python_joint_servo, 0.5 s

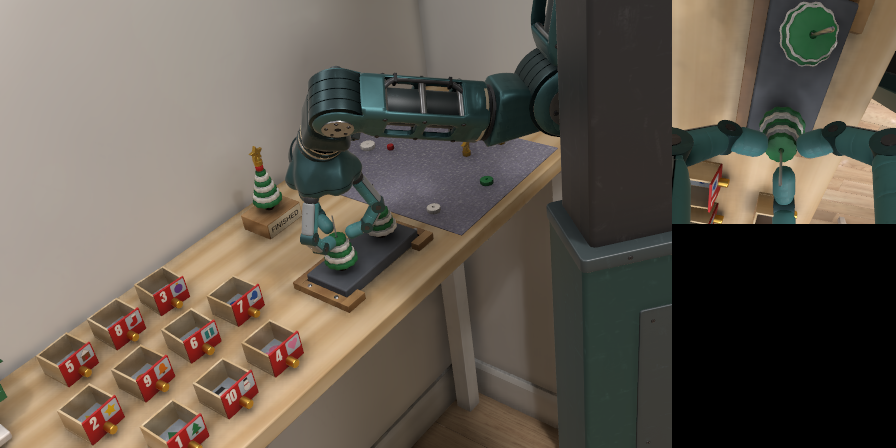R joints -90 3 105 -36 -88 -120, 142 342 923, 0 0 -100, -90 -43 0, 26, tips 0 -23 137, 18 10 137, -18 10 136. Torso joints 813. Base. Camera -827 353 1592, 83 -1 -55, -13 -98 -17
arm.servo_j([-1.579, 0.047, 1.830, -0.626, -1.542, -2.094])
arm.gripper.move(0.026)
arm.move_thumb(0.000, -0.023, 0.137)
arm.move_index(0.018, 0.010, 0.137)
arm.move_middle(-0.018, 0.010, 0.136)
torso.move(0.813)
base.move(0.000, 0.000, 0.000)

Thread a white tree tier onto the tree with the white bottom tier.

arm.servo_j([-1.581, 0.061, 1.867, -0.636, -1.599, -2.102])
arm.gripper.move(0.030)
arm.move_thumb(0.000, -0.024, 0.137)
arm.move_index(0.020, 0.012, 0.136)
arm.move_middle(-0.020, 0.012, 0.136)
